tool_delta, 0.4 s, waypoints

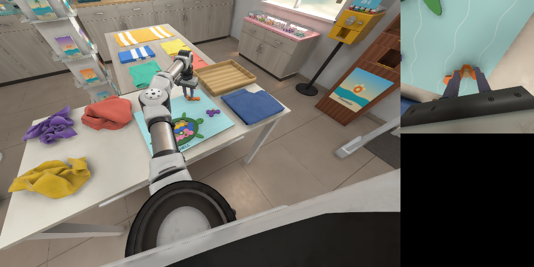R -72 533 688, 0 100 0, -94 0 35, 34. Camera 576, 0 81 59, 100 0 0

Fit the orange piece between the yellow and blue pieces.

R500500506500500499488
